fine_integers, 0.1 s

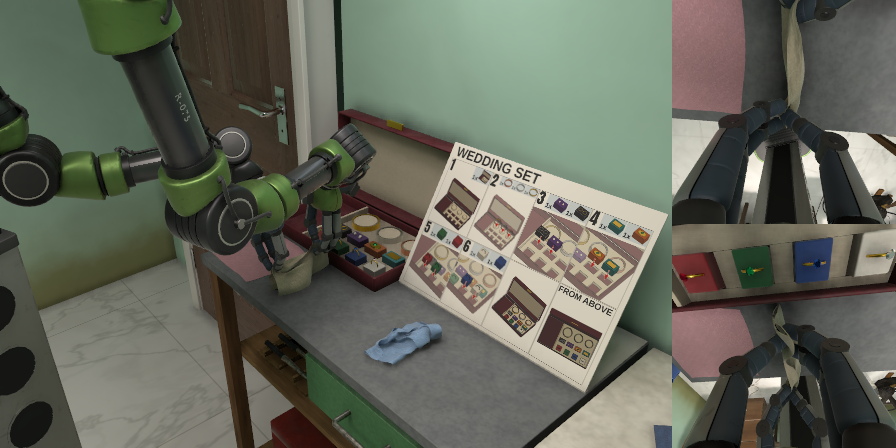R 506 -186 867, -12 5 -99, -36 -93 -1, 0, tips 0 -5 147, 12 6 148, -12 6 147. L 404 -147 872, 12 -4 -99, -36 -93 -1, 0, tips 0 5 147, 12 -6 148, -12 -7 148. Camera -424 -798 1514, 75 46 -47, 51 -86 -4
50579,-18637,86674,-30513,5711,1979,0,0,-472,14653,1151,599,14779,-1152,605,14734,40428,-14721,87169,30655,-5747,1951,0,0,495,14686,1151,-623,14818,-1152,-724,14798

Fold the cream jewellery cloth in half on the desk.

50162,-19927,85735,-30259,5485,1775,7,0,1368,13628,1151,-952,14020,-1151,-762,14089,39808,-16056,86149,31002,-5688,2010,18,0,-904,14036,1152,576,14319,-1151,427,14297
